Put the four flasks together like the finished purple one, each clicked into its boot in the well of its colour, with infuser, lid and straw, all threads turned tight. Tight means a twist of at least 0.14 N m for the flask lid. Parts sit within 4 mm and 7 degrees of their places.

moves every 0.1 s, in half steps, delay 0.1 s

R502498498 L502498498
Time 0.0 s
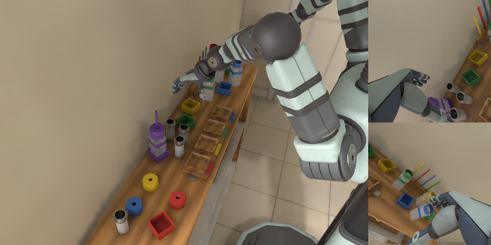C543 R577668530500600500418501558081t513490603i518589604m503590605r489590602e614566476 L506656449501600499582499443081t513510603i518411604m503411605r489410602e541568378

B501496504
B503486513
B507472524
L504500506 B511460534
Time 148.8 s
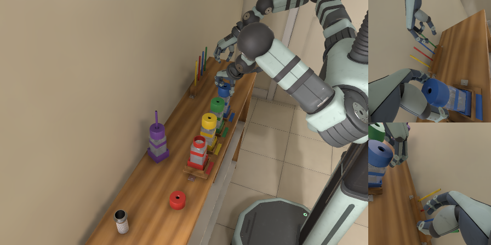C543 R544679540500600500401500486025t513521604i520558605m505558605r492534555e633607555 L542683494501600500569499427063t512498605i520423605m505422605r491466555e546592424

L502500498500396500500e564528592
L504498498502436502500
L502500496500476502500
L498500494500496500500
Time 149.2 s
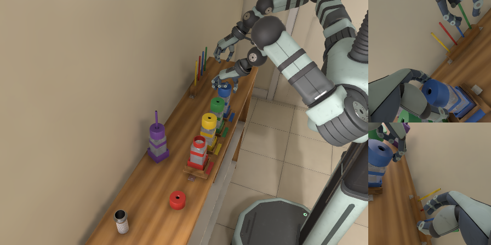C543 R544679541500600500401500486025t513521604i520558605m505558605r492534555e632607555 L542683494500600500595500468063t512498605i520423605m505422606r491466555e555595436

hold
L502498496500500500500t500499500i500501500m500501500
Lt500496500i500505500m500505500
hold
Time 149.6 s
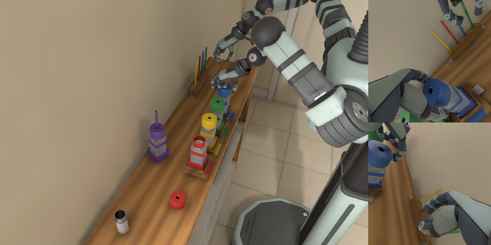C543 R544679540500600500401500486025t513521604i520558605m505558605r492534555e633607555 L542683494500600500595500469060t512497605i520425605m505424606r491466555e555595436

Lt500496500i500505500m500505500
Lt500496500i500505500m500505500
L500500496t500496500i500505500m500505500
Lt500496500i500505500m500505500
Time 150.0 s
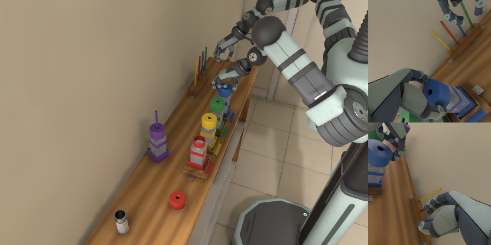C543 R544679540500600500401500486025t513521604i520558605m505558605r492534555e633607555 L542683494500600500595500469050t513493605i520430605m505430606r491466555e555595436

Lt500501500i500499500m500505500
Lt500497500i499501500m500501500
Lt501490500i499504500m500503499r500500498
Lt501483498i499508499m500506498
Lt501484498m500508498r500500497
L502498498500504500500t501484498i499509499m500509498
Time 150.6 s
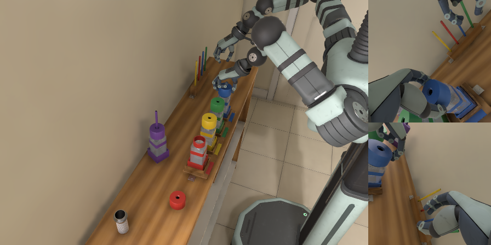C543 R544679540500600500401500486025t513521604i520558605m505558605r492534555e633607555 L542683494500600500595500469047t513491605i520431605m505432605r491466554e555595436

L502498498500522500500r500500498
L500496496500546500500r500500498e462494460
L500498496500576500500r500500498
L500498496500596500500
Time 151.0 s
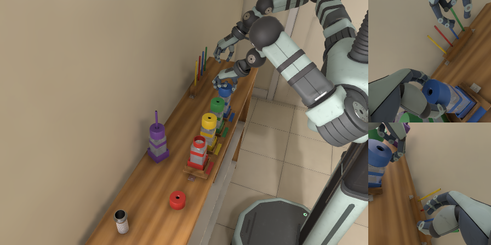C543 R544679541500600500401500486025t513521604i520558605m505558605r492534555e633607555 L542683494500600499585499447047t513491605i520431605m505432605r491466551e548593428

L500498496500606500500t500484498r500499498
L500498496500608500500
L502498498500612500500e454530438
L502498498498616500500t499484498r500499498
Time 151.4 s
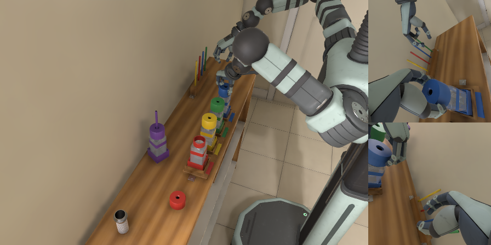C543 R544679540500600500401500486025t513521604i520558605m505558605r492534555e633607555 L542683494500600499523499403047t513491605i520431605m505432605r491466549e536596411

L502500498498620500500
L500500498498620500500
L500500498498620500500
L502498496498618500500
